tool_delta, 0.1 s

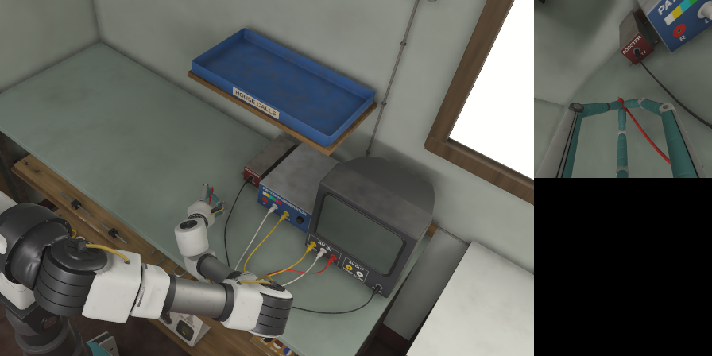R -82 1232 1021, 10 46 88, 4 88 -47, 5, tips 0 -8 198, 8 4 198, -8 3 198. Base. Camera 1283, 6 74 67, 100 -8 0

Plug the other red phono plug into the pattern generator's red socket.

R527502500499516504496t500501500i496499499m504499499 B500500500
